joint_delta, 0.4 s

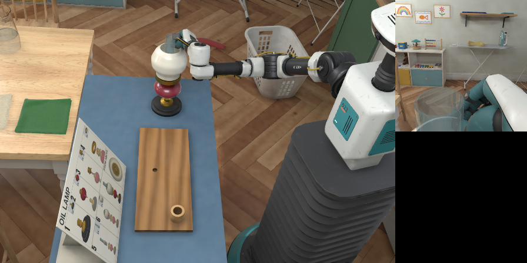R joints 7 53 90 -16 -91 125, 400 -693 1052, 40 -57 -71, -51 -79 35, 0, tips 16 42 123, 22 52 125, 4 56 124, -12 54 121, -28 52 109. Torso joints 381. Base. Camera 863 707 2121, -28 -63 -73, -95 31 9

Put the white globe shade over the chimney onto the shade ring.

R512476490466504484500t508535480i497481491m501491496r501494497l500500500 B500500500
